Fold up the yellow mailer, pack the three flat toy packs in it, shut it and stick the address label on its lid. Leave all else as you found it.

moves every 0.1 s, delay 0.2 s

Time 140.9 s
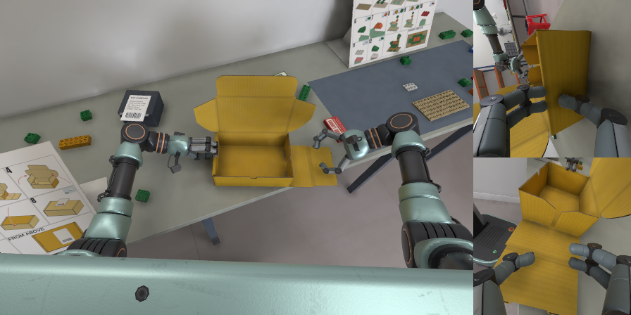C560 R564659342420560498476471593046t500468630i512531630m488531631e592615267 L484655343591541504459590515015t500516628i512483631m488484631e431626262 E502560

R506502500517479483500 Lt500501500
R506503500518478483500 L499520497t500501500i500522492m500511496
R506503500518478483500 Li500524492
R505503499518478483500 Lm500512496
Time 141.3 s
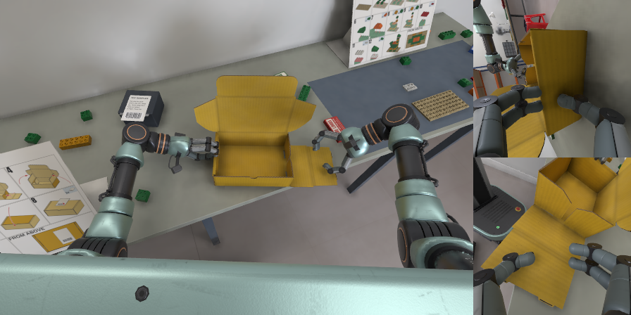C560 R567661342435576494448461576046t500468630i512531630m488531631e590616268 L484656343591542505458589514020t500516629i512479630m488481630e431626262 E502560

R505503499518478482500 Li500525492m500513496
R506503499518479482500 Li500526492
R506503499517479483500 Li500527492m500514496
R506504498517478483500 Li500527491
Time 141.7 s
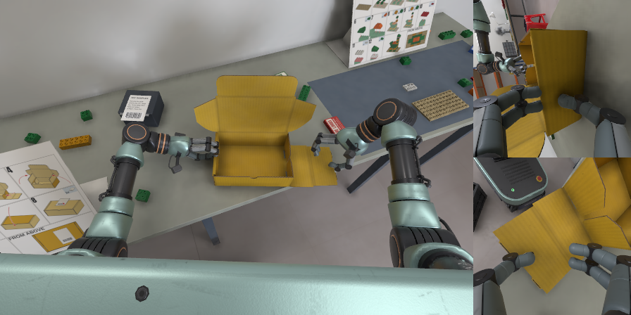C560 R570662341457590499418462543046t500468630i512531630m488531631e587620263 L484656343591542505458589514020t500517629i512479630m488481630e431626262 E502560

R505504498518478483500 Li500528491m500515496
R505504499516480484500 Lm500515495
R503503500510488490500 Li500528490
Li500528490
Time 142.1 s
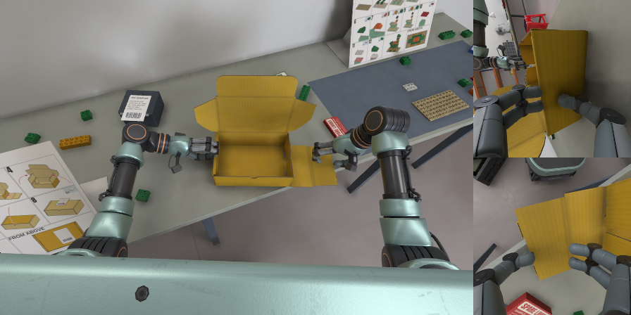C560 R573664340481597516402480503046t500468630i512531630m488531631e583624254 L484656344591542505458589514019t500517629i512480630m488482631e431626262 E502560

hold
Lm500514494
hold
Lm500515494
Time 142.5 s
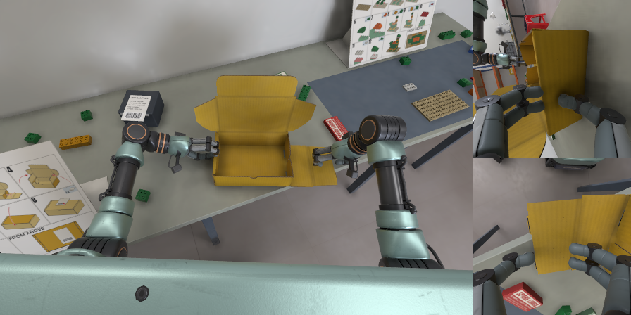C560 R573664340483597518401483499046t500468630i512531630m488531631e582624253 L484656344591542505458589514018t500517629i512481630m488483631e431626263 E502560

hold
hold
R500501503
R499502504
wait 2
Lm500515493
hold
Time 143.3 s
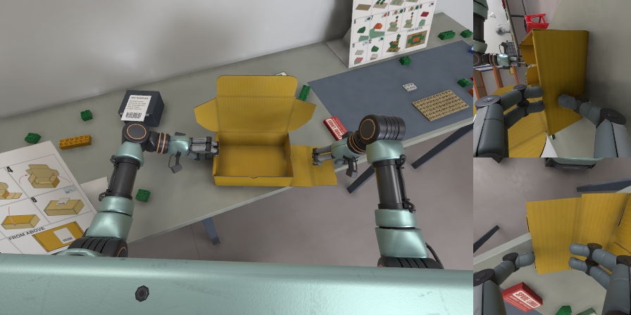C560 R573664340483597518401483499046t500468630i512531630m488531631e582624253 L484656344591542505458589514018t500517629i512481630m488483631e431626263 E502560

R501507502499500499500 L499520497
R504517502499501497500 L499517497
R500520502500501497500 L499514497m500515493
R491511502 L498512497
R487500502 L498511497i500526489
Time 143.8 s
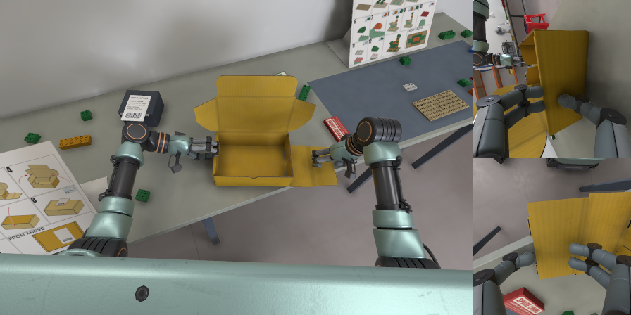C560 R574669340486597518401486500046t500468630i512531630m488531631e580625252 L484655343590543504457589514017t500518629i512483631m488485631e431626262 E502560

R490493501t500502500 Lt500498500
R493489501t500506499 Lt500497500i500523489m500511493
R494487501t500508498 Lt500496500
R493486502t500509498 Li500522489m500510493
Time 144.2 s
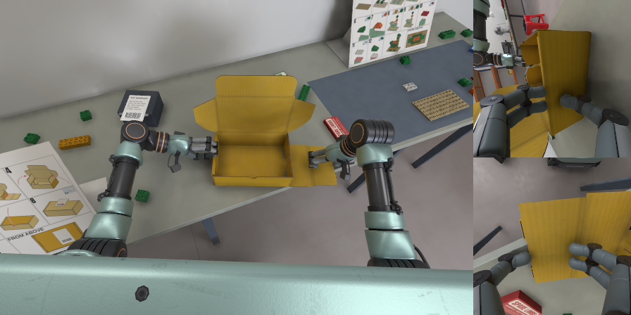C560 R571667340487597518401487500052t500462631i512531630m488531631e577626252 L484655343590543504456589514017t500520630i512485631m488487631e431626261 E502560

R491485502t500510497 Lt500495500m500509493
R488483502t500511497
R485483501t500512496 Lt500494500i500521489m500508493
R482483501t500513496
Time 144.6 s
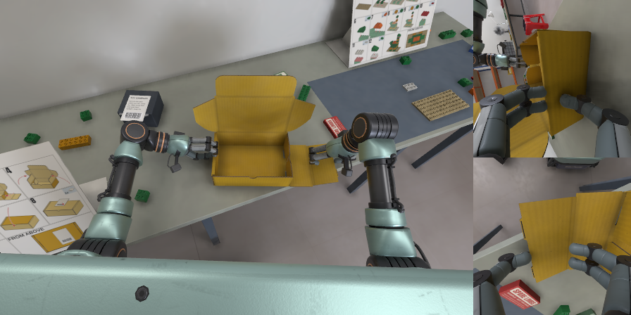C560 R570661340487598518401487500051t500463631i512531630m488531631e576625254 L484655343590544505456589514017t500519630i512485631m488486631e430626261 E502560

R478485501t500513496 Lt500494500i500521489m500508493
R477487501t500511497 Li500521489m500508493
R477491501t500507499 Lt500494499
R483494501t500503501
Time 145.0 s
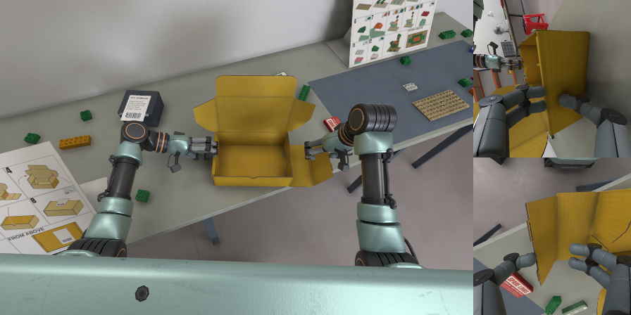C560 R562654340487597518401487500040t500474626i512531630m488531631e570626256 L484655343590544505456589513017t500518630i512484631m488485630e431626261 E502560

R491497501t500500502 Li500521488
Rt500498502
Rt500497502 Lm500509494
Rt500497502
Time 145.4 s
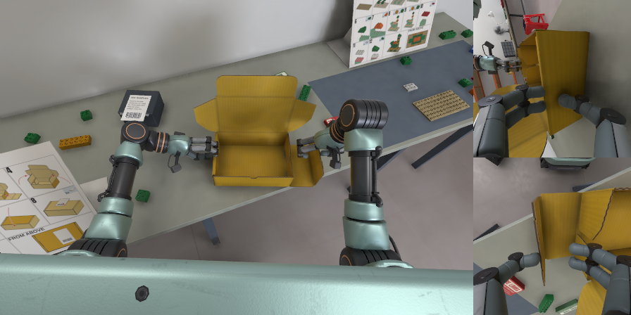C560 R559653340487597518401486500040t500474628i512531630m488531631e565626257 L484655343590544505456589513017t500517630i512483631m488484630e431626261 E502560

Rt500496501 Lm500509495
Rt500497501
Rt500497501 Lt500494499i500521488
hold
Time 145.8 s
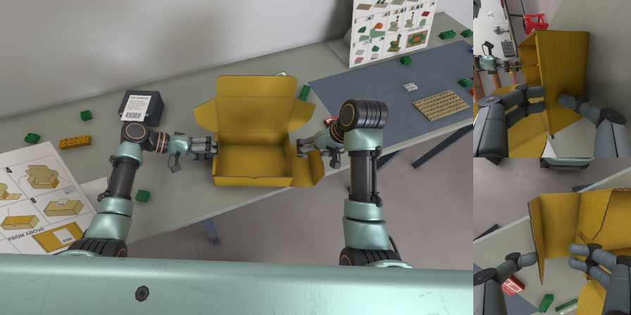C560 R559653340486597518401486500045t500469629i512531630m488531631e565626257 L484655343590544505456589513017t500517630i512483631m488484630e431626261 E502560

Rt500499500 Lt500494498
R511501500500500501500t500499500 Li500521487
R526503500500499503500 Lt500495498
R536513499500499505500t500500501 Lm500509496
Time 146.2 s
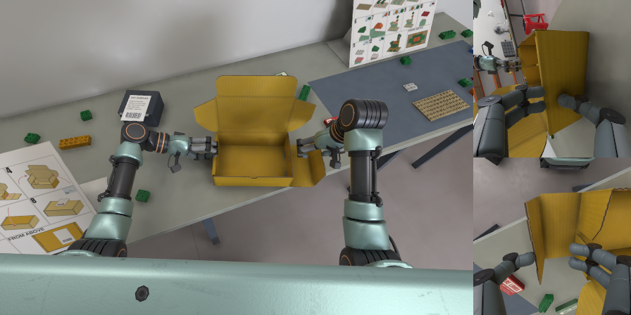C560 R562653340486597518401485500047t500467630i512531630m488531631e568626257 L484655343590543505456589513015t500516629i512483631m488484630e431626261 E502560

R535526499500499507500
R522533499500499507500t500501500 Lt500497500
R505533500500499507500
R483522501500498508500 Lt500498500m500508497
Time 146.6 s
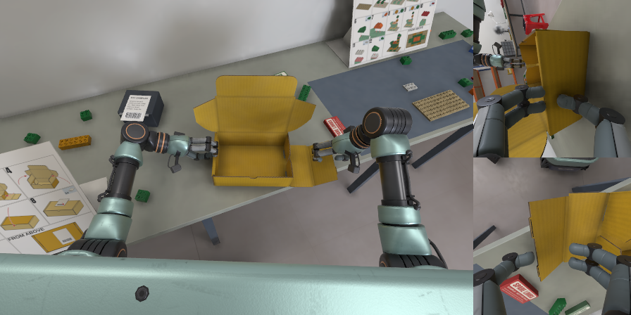C560 R573662340477596518403477498047t500467630i512531630m488531631e585623252 L484655343590544505456589513015t500515628i512483630m488484629e431626261 E502560

R466508500501498508500
R462485500503498509500 Lt500498500
R469465499505498509500 Lt500499501
R474455500507498509500 Li500521487m500508498
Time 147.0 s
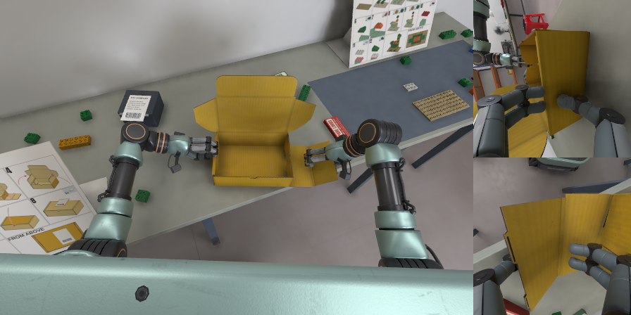C560 R562665340466592519406466495046t500468630i512531630m488531631e581625251 L484655343590543505456589513015t500515628i512483630m488484629e431626261 E502560

R473458500509498508500
R467464499510498507500 Lt500500501
R462471499509498507500t500502499 Lt500500502
R460480500508498506500 Lm500508498
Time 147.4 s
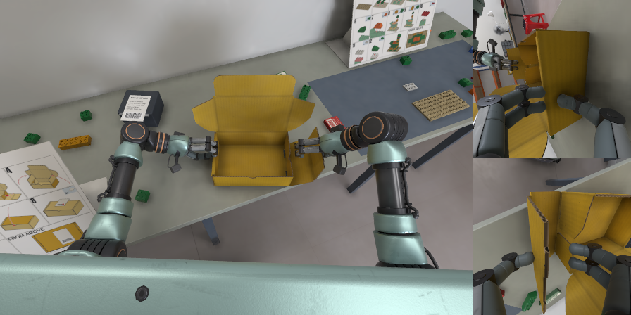C560 R550648340455585528411457488047t500467630i512531630m488531631e578626249 L484655343590543505456589513015t500516628i512484630m488484630e431626261 E502560

R461488500508498505500
R467496500507498504500t500502499 Lm500507499
R476501500505498503500 Lt500501503
R501507500502499502500
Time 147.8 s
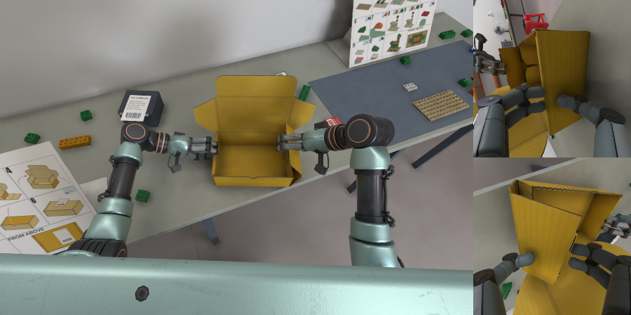C560 R533642340448577537415452479046t500468629i512531630m488531631e564628246 L484655343590543505456589514014t500516629i512484630m488485631e431626261 E502560

R530513500498499502500
R550514500495499503500t500500501 Lt500502503
R554513500493499503500i500499500 Li500521487
R552512500492499503500t500498502 Lt500503503m500506497
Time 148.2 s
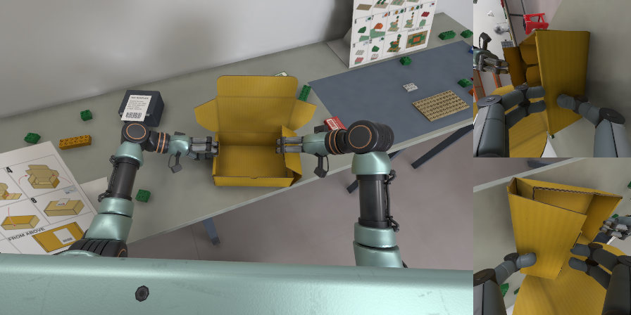C560 R545646339445576534417448480044t500470628i512531630m488531631e577627245 L484655343590544505456589514014t500516629i512483630m488485631e431626261 E502560

R550511501491499503500
R543501505494500502500
R535486509497500500500 Lm500505497
R533486508499501498500 Lt500504504
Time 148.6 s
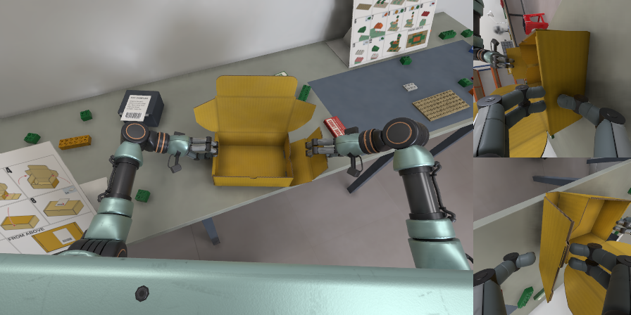C560 R565648340441577526419444484045t500468630i512531630m488531631e599618247 L484655343590544505456589514015t500516629i512484630m488485631e431626261 E502560

R540497504500501497500
R532517500500501496500
R513532500500501495500
R499530500500501496500 Lm500504498
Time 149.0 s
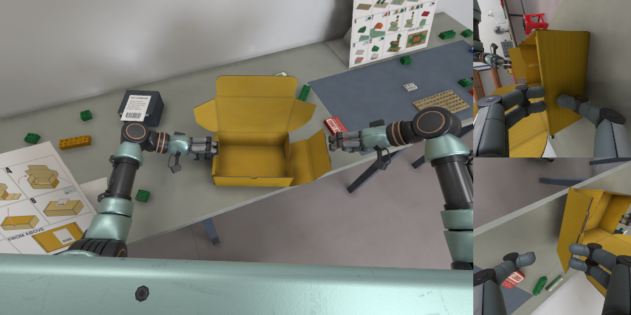C560 R578648342445579526417446485045t500468630i512531630m488531631e608611248 L484655343590544505456589514015t500516629i512484630m488485630e431626261 E502560

R497514500 Lt500505505i500521488
hold
hold
Lt500505504
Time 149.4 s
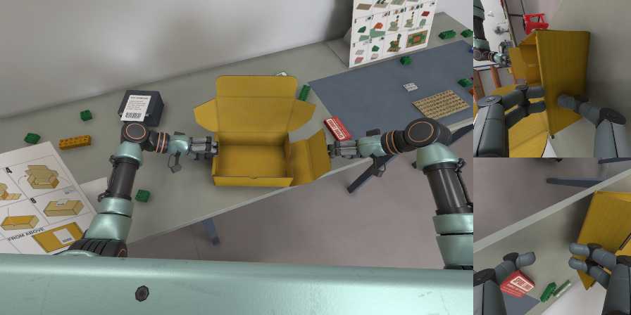C560 R578656341447581526415449486045t500468630i512531630m488531631e605614247 L484655343590544505456589514015t500516629i512484630m488485630e431626261 E502560

Lm500504498
hold
R499498500
R499498499 Lm500503498
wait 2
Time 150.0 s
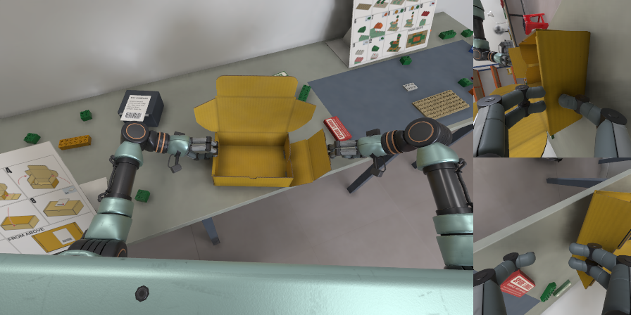C560 R578655341448581526415449486045t500468630i512531630m488531631e605614247 L484655343590544505456589513017t500518629i512484630m488484630e431626261 E502560

R495499501t500502500i500499500m500499500
R477498500500500503500t500506500i500495500m500495500
R457495500501499506500t500506500 Lt500503503m500503499
R450490501504498508500t500505500i500495500m500495500
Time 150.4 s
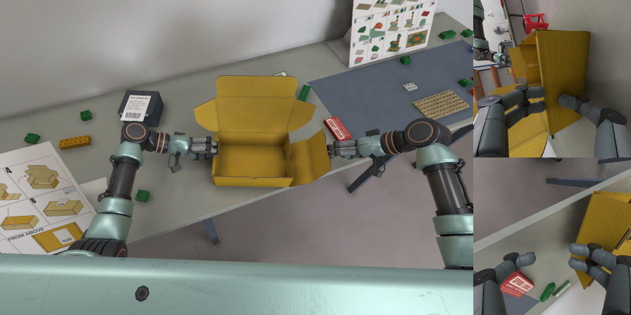C560 R572655341445579526416447486040t500471630i512529630m488528631e603615247 L484655343590544505456589513017t500518629i512484630m488484630e431626261 E502560

R453485502507497510500t500503500i500495500m500496500 Lt500502503
R458487502508496511500t500499499i500499500m500498499
R461492502508496511500t500505497i500495498m500494497
R465497503507496509500t500511494i500491496m500489495
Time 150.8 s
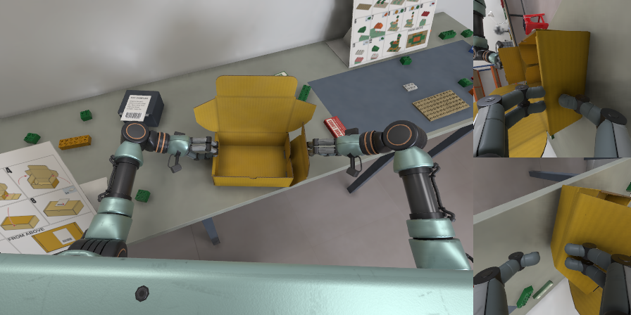C560 R555650342435570530424439478032t500475630i512524630m488524631e594621246 L484655343590544505456589513017t500518629i512484630m488484630e431626261 E502560

R471502501505497506500t500513494i500490496m500489496
R478506496503499501500t500509497i500493498m500493498
R483510491501502495500t500492505i500507505m500507504 Lt500501502
R487514494500505490500i500511506 Lm500503499
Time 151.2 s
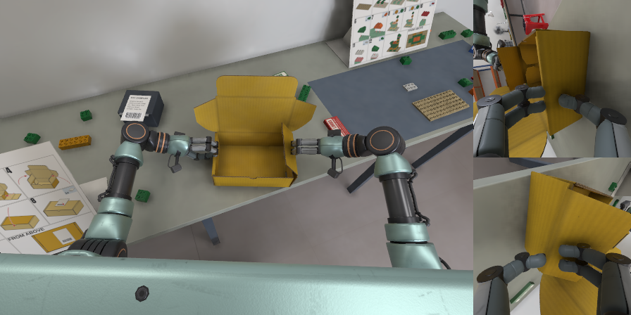C560 R542650341429562533430435470010t500487624i512514625m488514626e584625244 L484655343590544505456589513017t500518629i512483630m488484630e431626261 E502560

R489520498499507487500i500514508
R490528502498508485500t500496501i500516511 Lm500502500
R492531505499508483500i500514510
R496524506500507485500t500500501
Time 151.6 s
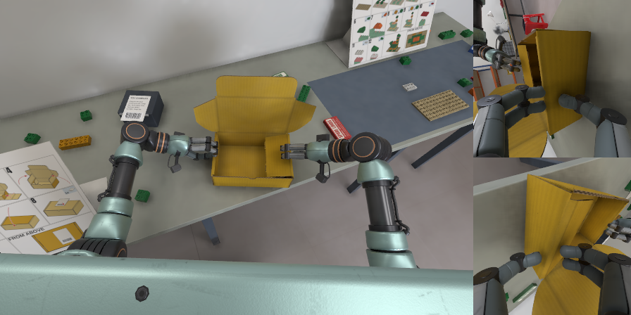C560 R539656341442573538418447477031t500476629i512526631m488522631e572628241 L484655343590544505456589514017t500518629i512483630m488484630e431626261 E502560

R498520504499506488500t500504501i500508502m500499500
R499513503499504493500t500508499i500499499m500496499 Lt500500502
R500506502t500512496i500494497m500491497
Rt500517493i500486495m500487495
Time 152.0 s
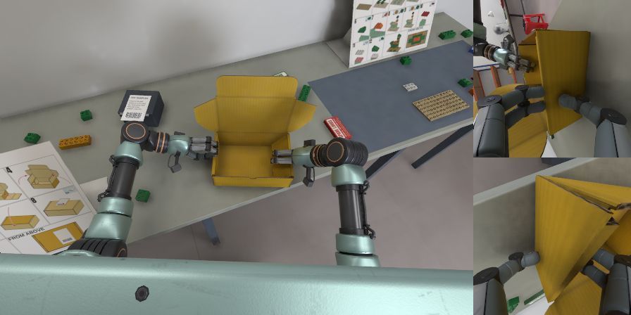C560 R539664343459581542409462484035t500477630i512534634m488523631e560629241 L484655343590544505456589513017t500518629i512483630m488484630e431626261 E502560

R498502500t500519490i500485494m500484493
Rt500517491m500487494
Rt500513494i500497499m500492497 Lt500500501
Rt500509497i500503501m500496499
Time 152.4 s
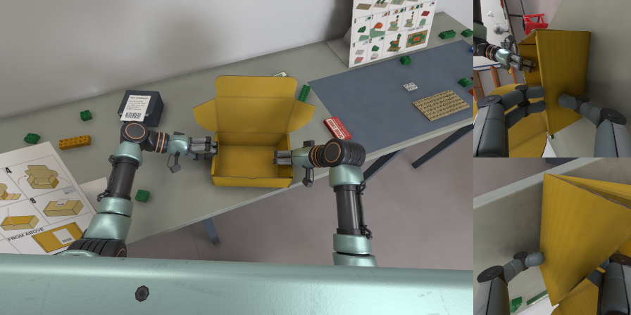C560 R539665343460582541408463484022t500481628i512522630m488518629e559629240 L484655343590544505456589513017t500518629i512483630m488484631e430626261 E502560

Rt500513493i500499499m500492496
R494501500500500501500t500515491i500495497m500489494
R495501500t500518490i500491495m500486494 Lt500499502i500521489
R495501500
R496501500499500503500i500493496 Lt500499501
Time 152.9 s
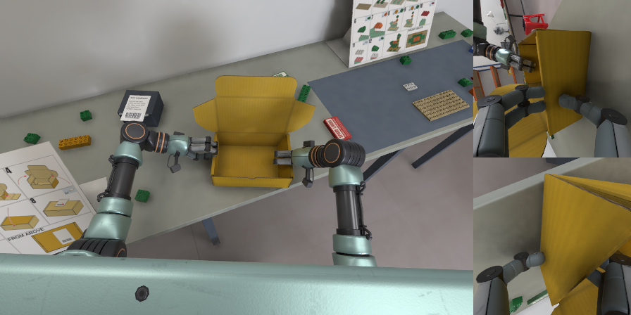C560 R539665343460582542408463484021t500482628i512522629m488518629e559629240 L484655343590544505456589513017t500518629i512483630m488484631e430626261 E502560

R497501501499498505500t500518490 Lt500499501
R498501501500496508500 Lt500498501
R498500501501495510500
R499499501502495511500
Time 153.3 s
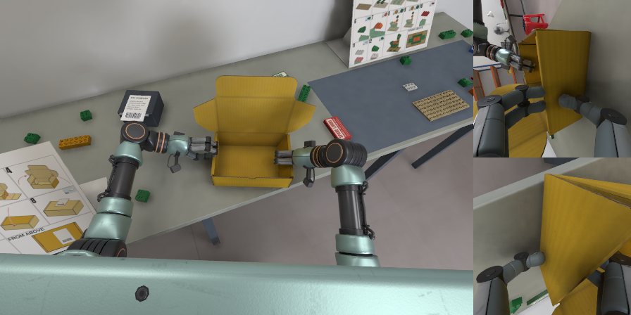C560 R539665343454579541411458482021t500482628i512522629m488518630e563629241 L484655343590544505456589513017t500518629i512483630m488484631e431626261 E502560

R499498501502495511500t500517491m500485492
R499497501502495511500
R499497501502495509500
R499497501502497507500t500516493m500483490
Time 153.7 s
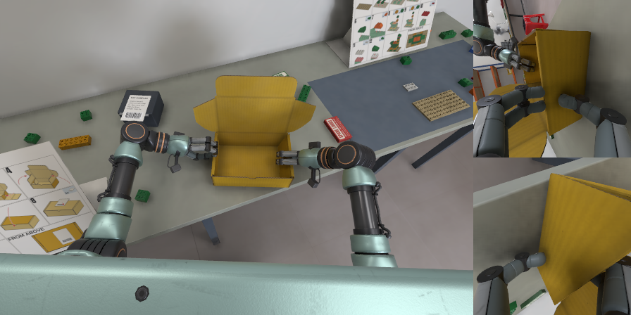C560 R540664343442571540419447475021t500483627i512524630m488520632e571628241 L484655343590544504456589513017t500517629i512483630m488484631e431626261 E502560

hold
R498497501t500515495i500490494
Lt500498500
Li500522489
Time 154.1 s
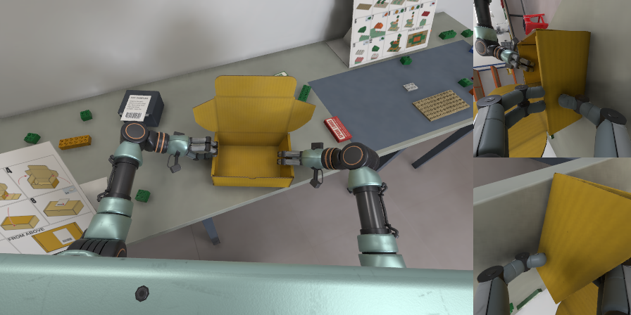C560 R540664343439569540421445473021t500484626i512524630m488520632e574628241 L484655343590544505456589513017t500517629i512483630m488484631e431626261 E502560

hold
hold
Rm500481489 Lt500497500
Rt500514496m500483490
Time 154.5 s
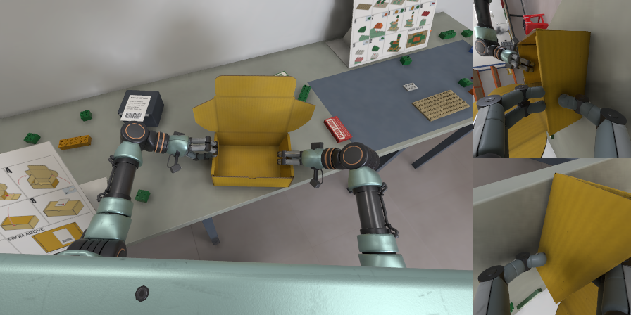C560 R540664343439569540421445473021t500484627i512524630m488520632e574628241 L484655343590544504456589513017t500517629i512483630m488484631e431626261 E502560

R496499502500501497500t500511498i500493496m500486492
R494500503499505490500t500508499i500495496m500488493
R493502504499507485500t500507499i500496497m500489493
R493504503500508485500t500506499i500498498 Lm500502500
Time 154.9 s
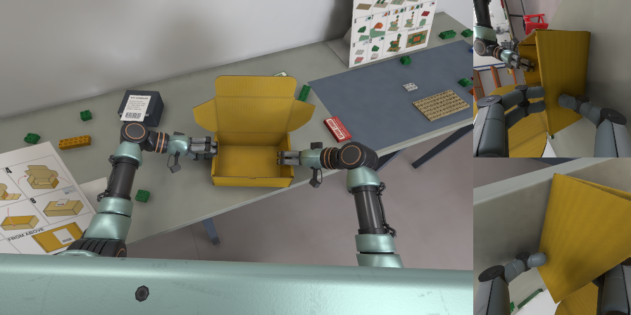C560 R539665343446573541416451476020t500484628i512523630m488519631e569628241 L483655343590544505456589513017t500517629i512483630m488484631e430626261 E502560

R494505502500506490500i500500499m500491495
R496505502499503496500i500501500m500492497
Rt500506500i500502501m500494498 Li500522488m500502499
Rt500505500
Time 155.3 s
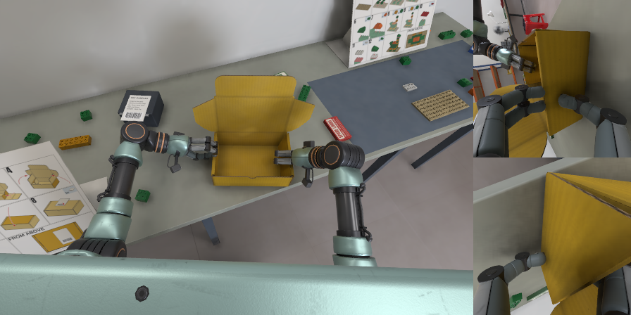C560 R540665344461581545408465484019t500483628i512522628m488517628e559629240 L484655343590544505456589513017t500517629i512483630m488484631e431626261 E502560

R496504502t500506500
R496502501500498504500t500511496i500496498m500490496
R497500500500497507500t500515493i500492496m500486494
R497499500500497507500t500516493i500492497
R497499500499497506500i500494498
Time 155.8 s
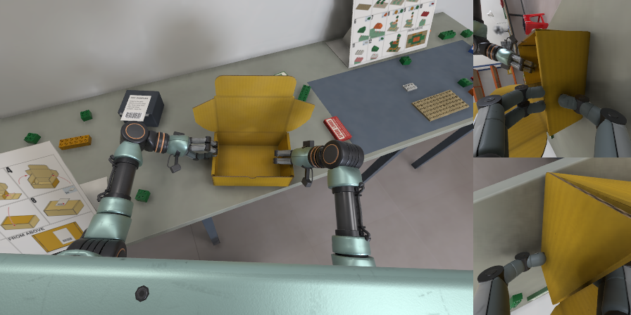C560 R539665344458579544409462482019t500483628i512521628m488517629e562629240 L484655343590544505456589513017t500517629i512483630m488484630e431626261 E502560

R497499500500497507500 Lt500497500
R497498500500495510500t500516492 Lm500502500
R497498500500494512500 Li500523488
R498497500500494512500 Lt500496499
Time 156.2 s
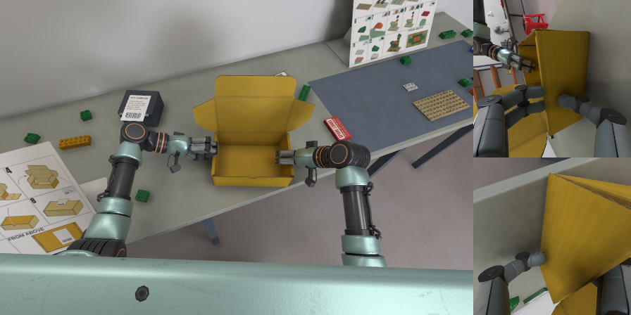C560 R540665343449575542414455478018t500484628i512521629m488517630e567629240 L484655343590544505456589513017t500517629i512483630m488484630e430626261 E502560

R498496500500496509500
Rt500515494i500494496m500485491
hold
hold
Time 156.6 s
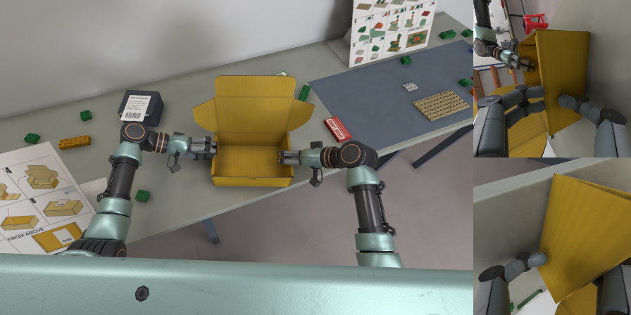C560 R540664343440570539420446473018t500485627i512521629m488518631e573628242 L484655342590544504456589513016t500517629i512483630m488484631e430626261 E502560

hold
Lt500497500
R497498500501500502500t500512495m500486491
R497500501503502498500t500510496i500496496m500487492
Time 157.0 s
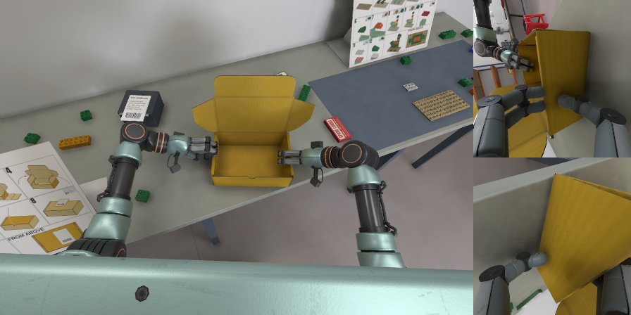C560 R540664343440570539420446473018t500485628i512521629m488518631e573628242 L484655342590543504456589513016t500517629i512483630m488484631e430626261 E502560

R497502502506505493500t500509498i500497497m500488493
R498503503507506490500t500508498m500489493
R499504503507506490500t500507499i500499499m500490495
R499506502504504493500t500505499m500491495
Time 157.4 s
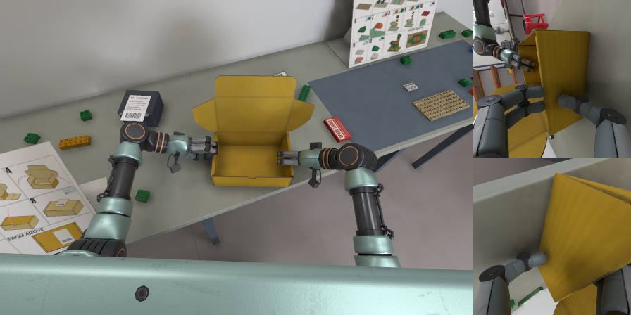C560 R540665344449572547414456475016t500485628i512521627m488517630e568629238 L484655343590544505456589513016t500517629i512483630m488484631e431626261 E502560

R499508502501502496500
R499510502500500497500t500504500m500492496
R499512501500500497500
R499514501500500497500t500506498i500501501m500494499
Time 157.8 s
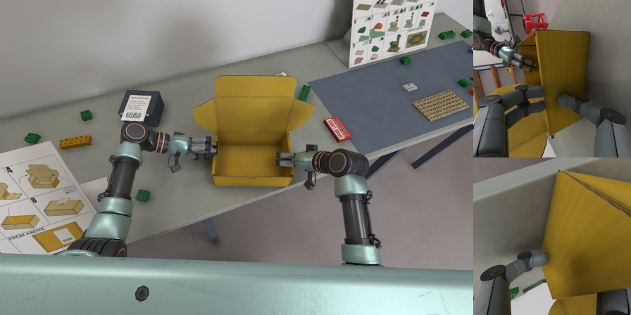C560 R540665345456574551410463476015t500486627i512521627m488517629e564629237 L484655343590544505456589513016t500517629i512483630m488484631e431626262 E502560

R499516501499500497500t500505498
R499518501499500497500
R499520500499500497500
R499520500
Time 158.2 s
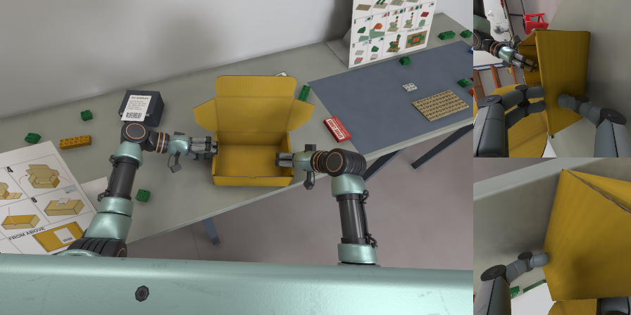C560 R541666345460576551409467477016t500488626i512523628m488517630e562629237 L484655343590544505456589513016t500517629i512483630m488484631e431626262 E502560

hold
hold
R499522500501499498500
R499525500501499496500
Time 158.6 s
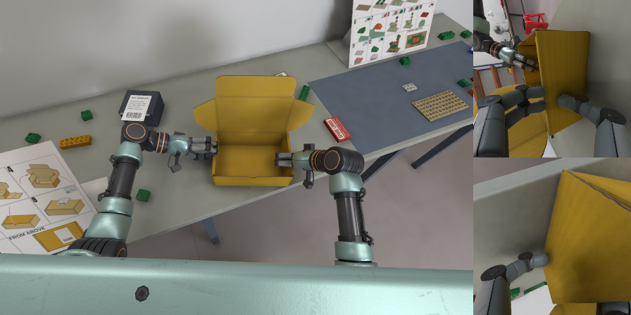C560 R541666346461577550408469477016t500488626i512524628m488517630e561629238 L484655343590544505456589513016t500517629i512483630m488484631e431626262 E502560

R499526500
hold
L502511499
Li500523487
